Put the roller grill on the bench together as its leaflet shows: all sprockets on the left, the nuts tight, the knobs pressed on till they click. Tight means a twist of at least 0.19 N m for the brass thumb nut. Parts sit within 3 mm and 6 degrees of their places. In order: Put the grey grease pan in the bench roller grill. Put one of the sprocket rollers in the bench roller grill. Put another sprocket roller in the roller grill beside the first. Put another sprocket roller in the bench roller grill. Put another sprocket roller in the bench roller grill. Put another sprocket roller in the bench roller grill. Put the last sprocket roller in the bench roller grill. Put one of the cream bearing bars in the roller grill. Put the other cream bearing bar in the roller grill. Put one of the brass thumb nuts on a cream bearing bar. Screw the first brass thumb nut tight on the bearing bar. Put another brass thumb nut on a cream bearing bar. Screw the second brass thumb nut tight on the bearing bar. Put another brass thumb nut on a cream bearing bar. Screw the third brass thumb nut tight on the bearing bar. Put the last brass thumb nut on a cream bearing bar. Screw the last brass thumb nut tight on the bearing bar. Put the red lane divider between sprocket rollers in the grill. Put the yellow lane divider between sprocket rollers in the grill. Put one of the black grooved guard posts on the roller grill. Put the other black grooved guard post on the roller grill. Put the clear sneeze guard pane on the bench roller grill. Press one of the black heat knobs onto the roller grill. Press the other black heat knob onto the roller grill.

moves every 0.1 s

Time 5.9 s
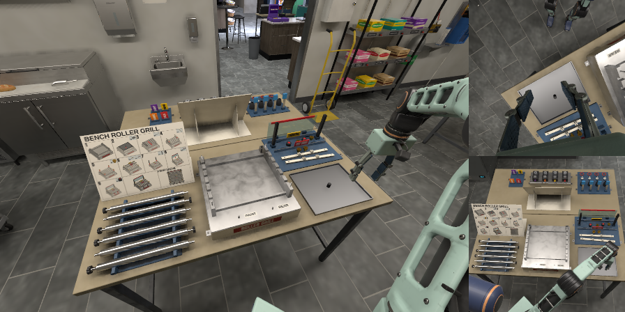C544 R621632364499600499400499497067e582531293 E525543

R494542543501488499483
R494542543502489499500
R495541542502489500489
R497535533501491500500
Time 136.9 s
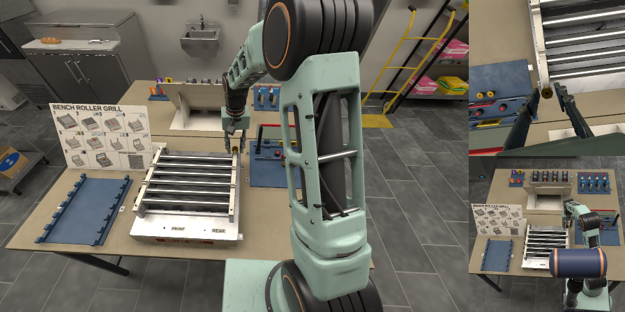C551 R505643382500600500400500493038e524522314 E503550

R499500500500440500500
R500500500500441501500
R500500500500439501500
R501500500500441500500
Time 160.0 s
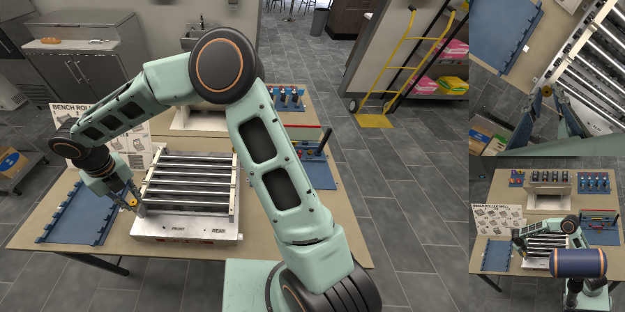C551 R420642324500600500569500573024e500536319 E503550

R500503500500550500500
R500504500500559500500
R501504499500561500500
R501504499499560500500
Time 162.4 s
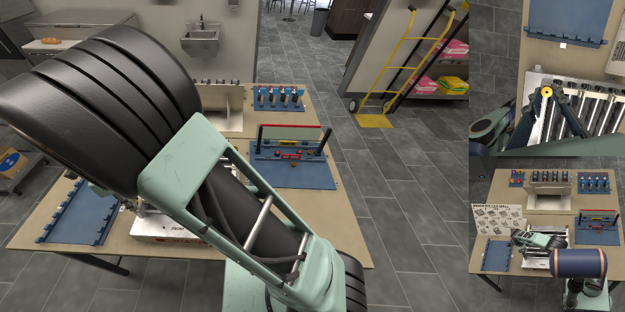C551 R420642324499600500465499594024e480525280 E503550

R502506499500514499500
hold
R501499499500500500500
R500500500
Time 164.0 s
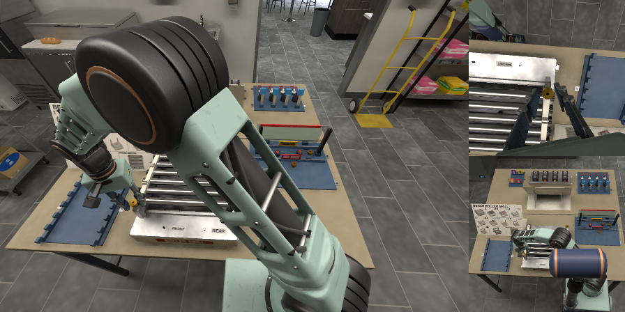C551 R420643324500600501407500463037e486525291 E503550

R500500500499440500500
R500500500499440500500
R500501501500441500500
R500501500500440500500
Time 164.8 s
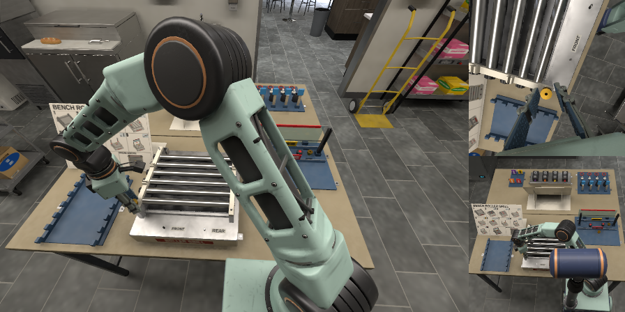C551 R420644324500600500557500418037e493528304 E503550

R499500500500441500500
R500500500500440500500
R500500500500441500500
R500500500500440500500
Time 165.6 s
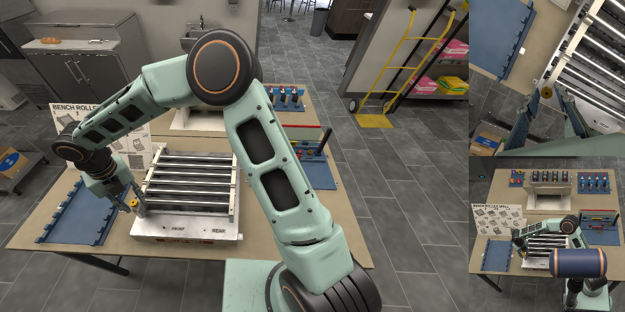C551 R420644324500600500572500570037e500536318 E503550

R500500500500488500500
R500500499500498500500
hold
R500500500500501500480
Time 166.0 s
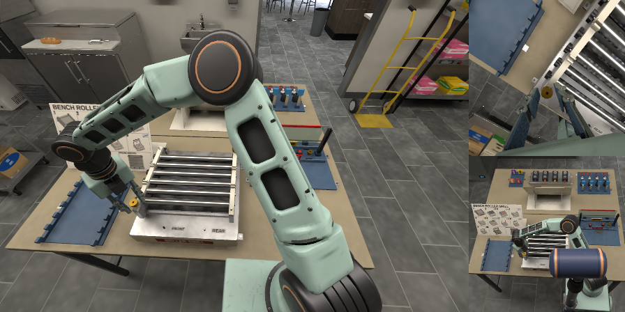C551 R420644324500600500568500573037e500536319 E503550

hold
R500500500500500500500
hold
hold
hold
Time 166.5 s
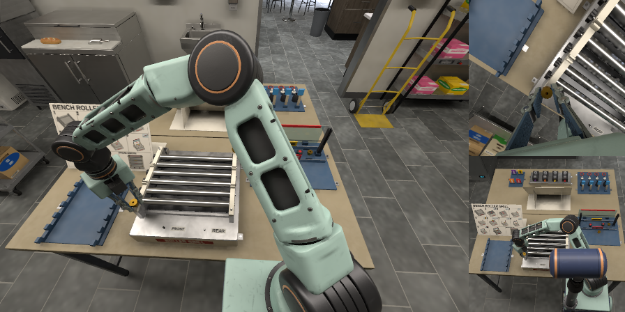C551 R420644324500600500569500573024e500536319 E503550

R500500500500504500500
R500500500500525500490
R500500500500547500500
R500500500500557500500
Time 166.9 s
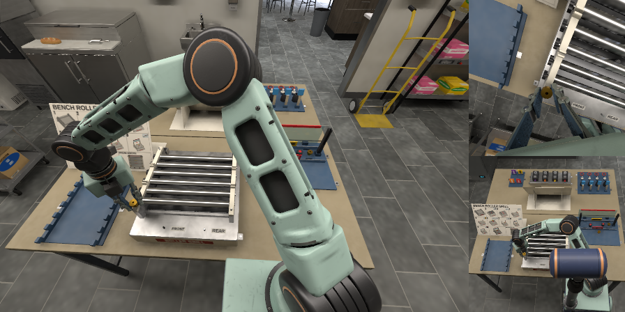C551 R420644324500600500590500543024e499534316 E503550

R500501500500559500500
R501501500500561500500
R501501500500560500500
R501501500499560500500
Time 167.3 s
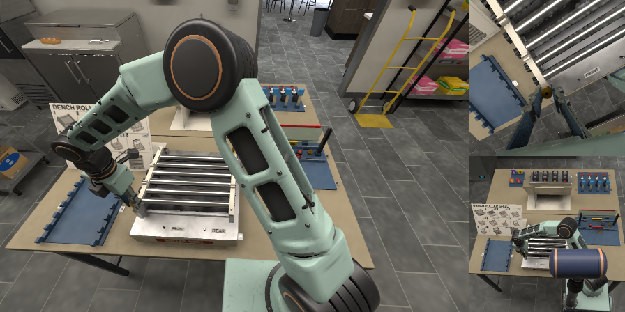C551 R420644324500600500590501457024e495530309 E503550

R501501500499559500500
R501501499500560499500
R502501499500561499500
R502502499500560499500
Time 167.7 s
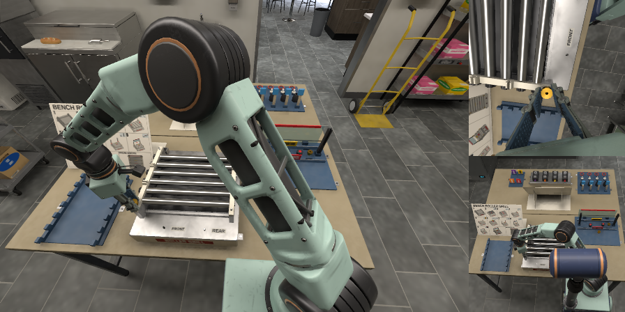C551 R420644324499600500523501403024e492527302 E503550

R502502499499560499500
R502502499499559499500
R501502499500560500500
R501502499500559499500
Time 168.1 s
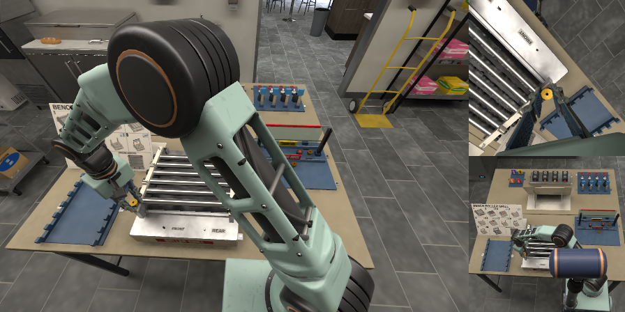C551 R420644324499600500438500422022e489525295 E503550

R501502500500560499500
R501502500500559499500
R501502500500559499500
R502502500500560499500
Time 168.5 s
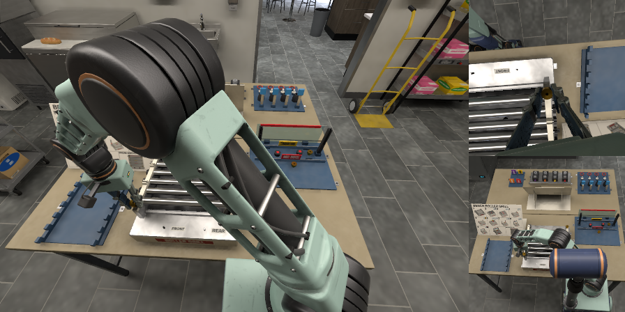C551 R420644324500600500400500499022e485525289 E503550

R502502500500561499500
R502502500500559499500
R503503500500560499500
R503503500500559499500
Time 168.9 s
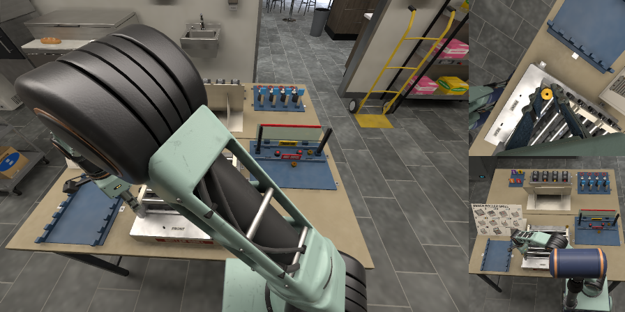C551 R420644324499600500429499570022e481525283 E503550

R503503500500557499515
R503503499500534499500
R503503499500512499500
hold
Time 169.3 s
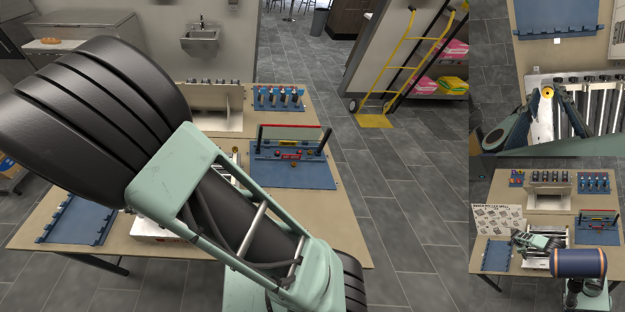C551 R420644324500600500486500599036e479526279 E503550

hold
hold
R500500500500475500500
R500500500500450500500
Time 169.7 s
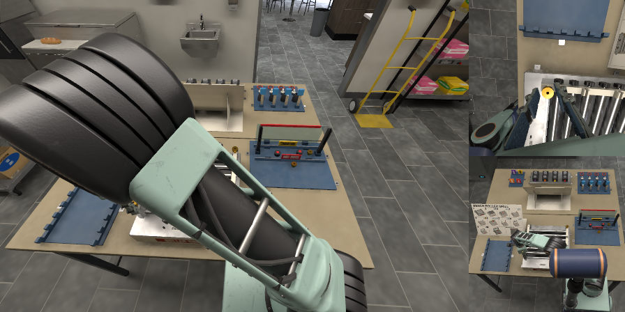C551 R420644324500600501462499592038e479526280 E503550

R500500501499440500500
R500500500499440500500
R499500500500440500500
R499500499500440501500
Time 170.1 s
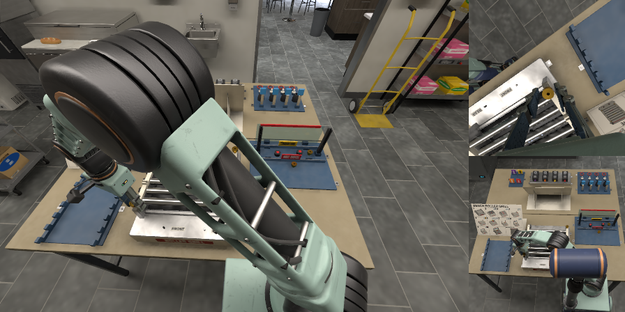C551 R420644324500600500408500538038e483525286 E503550

R499499500500440501500
R500499501500440500500
R500500500500440500500
R500500500500441500500
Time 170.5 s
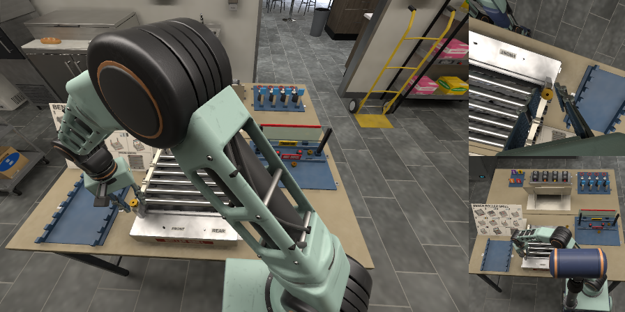C551 R420644324500600500413500451038e487525293 E503550

R500500500500442500500
R500500500500442500500
R500500500500440500500
R500500500500440500500
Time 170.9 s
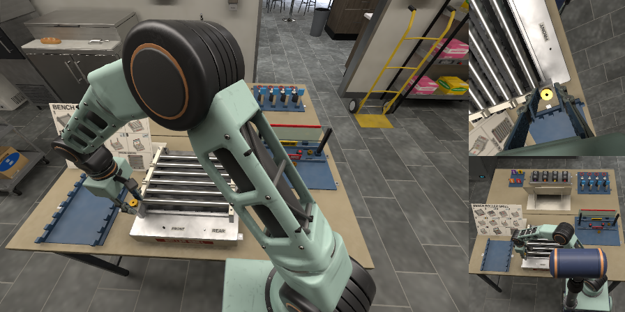C551 R420644324500600500494500400038e490526299 E503550

R500500500500439500500
R500500500500440500500
R500500500500441500500
R499499500500442500500
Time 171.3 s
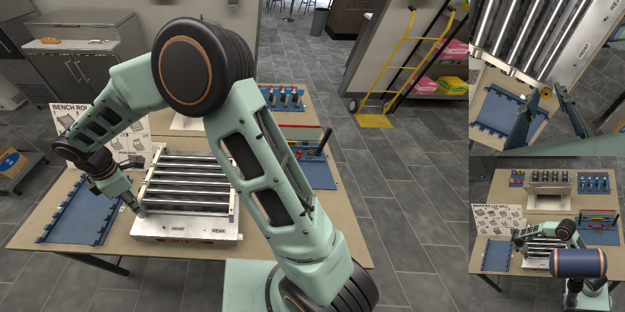C551 R420644324500600500574500433038e494529306 E503550

R500500500500440500500
R500500501500439500500
R500500501500441500500
R499500500500441500500
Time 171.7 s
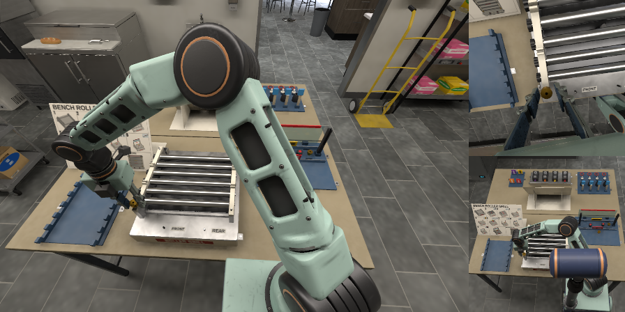C551 R420644324500600500599500516038e497533314 E503550

R500500500501440500500
R500499500501444501500
R500500500500466500500
R500500500500488500500
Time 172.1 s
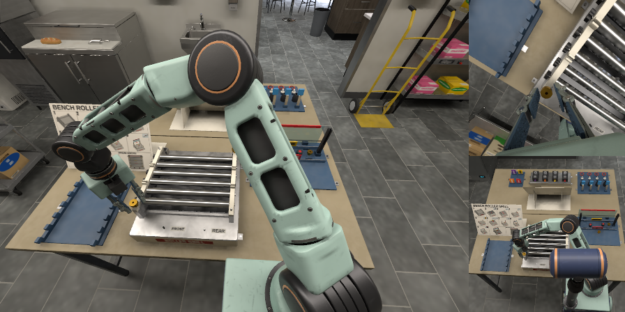C551 R420644324500600500569500573038e500536319 E503550

hold
hold
R500500500500501500480
hold
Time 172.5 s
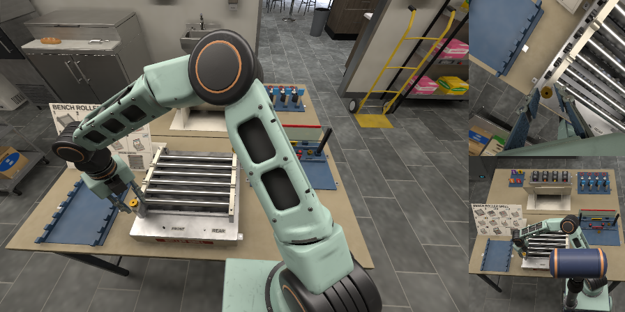C551 R420644324500600501569500573035e500536319 E503550

hold
hold
hold
hold
R500500500499504500500
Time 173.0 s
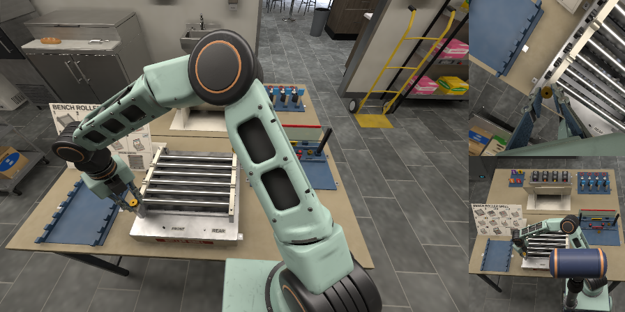C551 R420644324500600501569500573024e500536319 E503550

R500501500499525500490
R500501500500547500500
R500501500500558500500
R501501500500559500500
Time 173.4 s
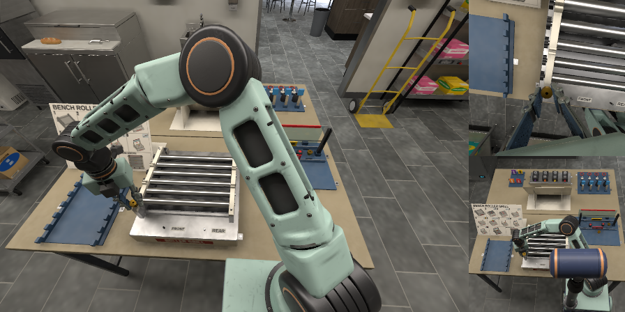C551 R420644324500600500598500522023e498533315 E503550

R501501500500559499500
R501501499500560499500
R501502499500559500500
R501502499500559500500
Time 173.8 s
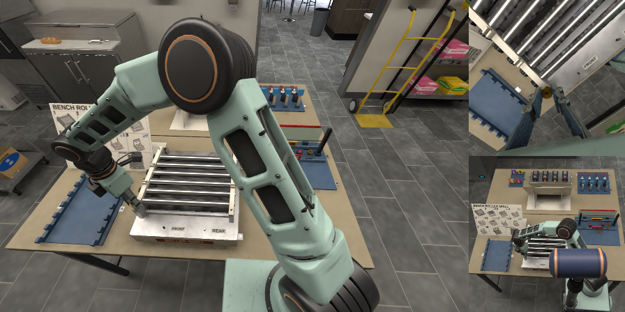C551 R420644324499600500578501438023e495529307 E503550

R501502499499559499500
R501502499499559499500
R502502499499560499500
R502502499500560499500
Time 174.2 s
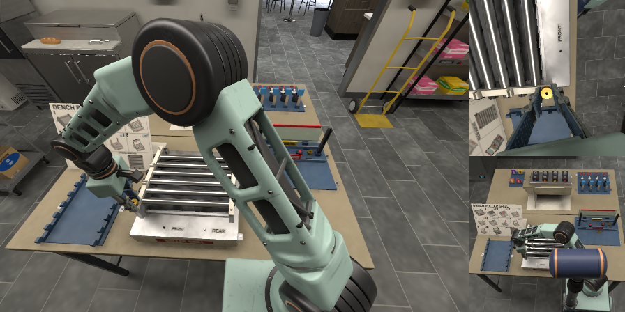C551 R420644324499600500501500400023e491527300 E503550

R502502499500561499500
R502502499500561499500
R502503499499559499500
R502503499499560500500
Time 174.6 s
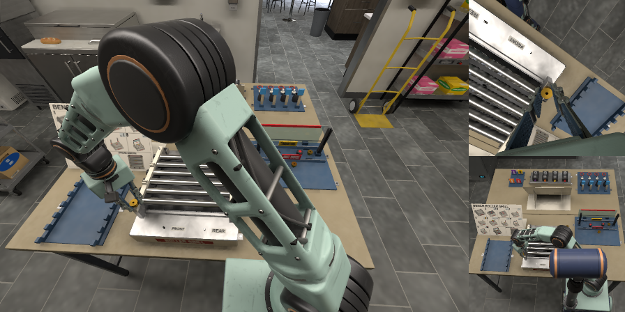C551 R420644324500600500422500437023e487525294 E503550

R502503499500560499500
R502503499500560499500
R502503499500560499500
R502503499500559499500
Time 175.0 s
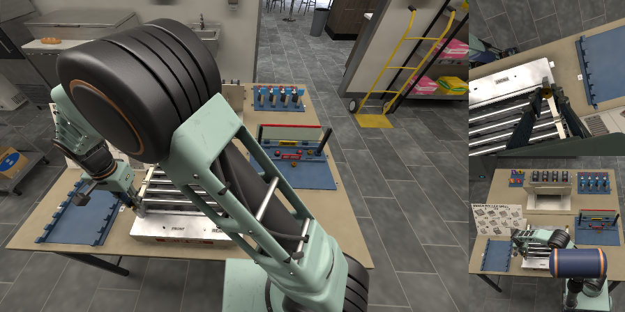C551 R420644324499600500402499521023e484525287 E503550

R502503499500560499500
R502503499500560499500
R502503499499559499500
R502503499499556499514
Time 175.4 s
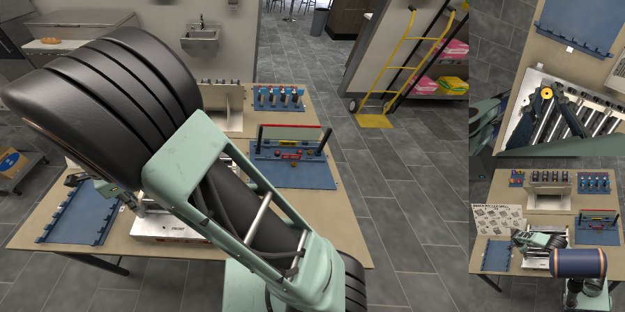C551 R420644324499600500456499590023e480525281 E503550

R502503499500535499500
R502503499500512499500
hold
hold
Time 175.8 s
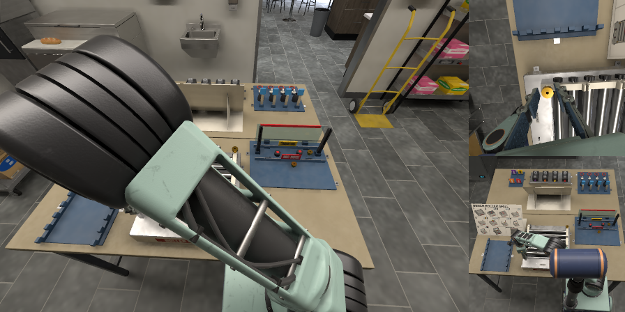C551 R420644324499600500486500599037e479526279 E503550

hold
R500501500500475500500
R500501500500450500500
R500501500500441500500
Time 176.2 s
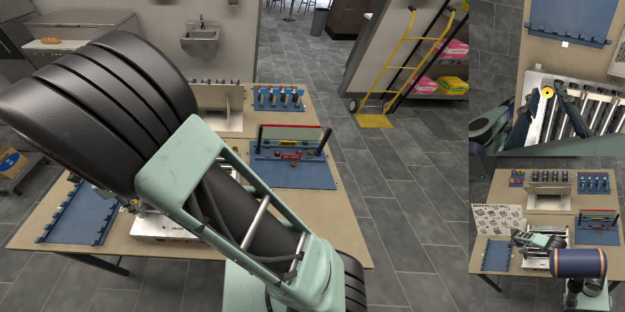C551 R420644324500600500462500593037e480525282 E503550

R499501499500439500500
R499501499500439500500
R499500499500440500500
R500499500500441500500
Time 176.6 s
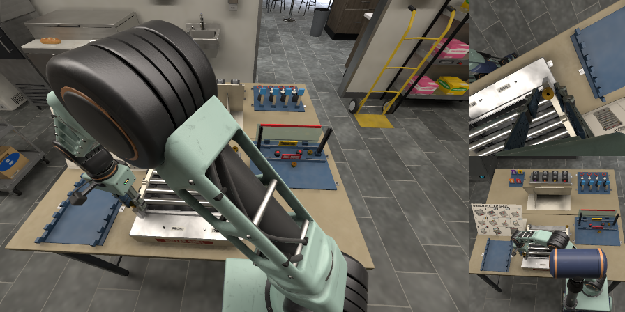C551 R420645324500600500401500517037e484525288 E503550

R500499501500441500500
R500500501500440500500
R500500500500440500500
R500500500499439500500
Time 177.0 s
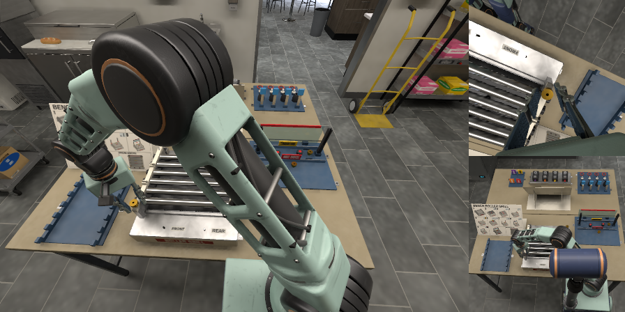C551 R420644324500600501425500433037e488525294 E503550

R500500500499440500500
R499500500500441500500
R499499500500441500500
R500499500500441500500
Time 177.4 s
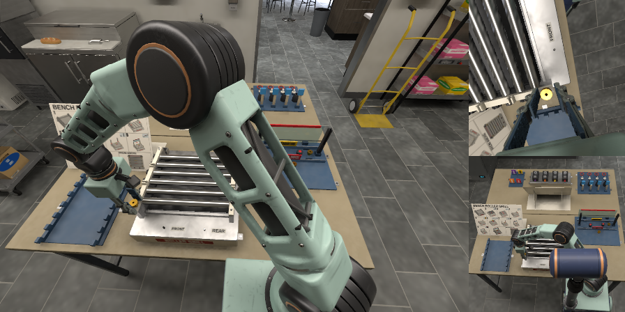C551 R420644324500600500505500400037e491527301 E503550

R500500501500440501500
R500500500500439501500
R500500500500440500500
R500500500500440500500
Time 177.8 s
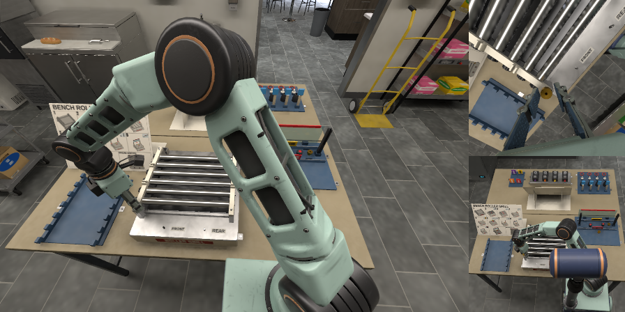C551 R420644324500600500581500442037e495530308 E503550

R499500500500440500500
R500500500501442500500
R500500500501440500500
R500500500500440500500
